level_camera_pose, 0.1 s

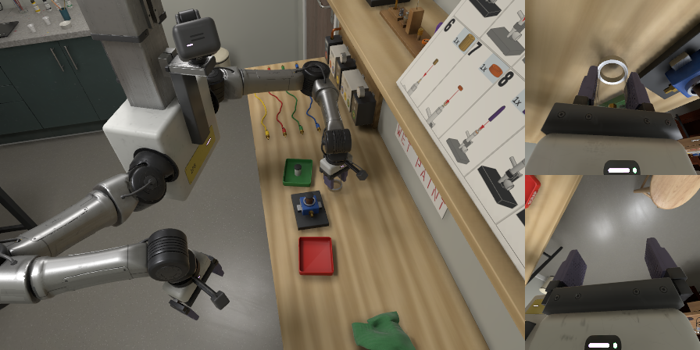R -200 737 343, 15 99 4, -47 11 -88, 94. L 161 922 803, 2 100 -1, -85 1 -53, 44. Base. Camera 978, -7 74 67, 100 9 0
R450684336515599504453511412094 L540731451502600499415501447044 B500500500

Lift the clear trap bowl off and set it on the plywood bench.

L541735451500600500410500456034
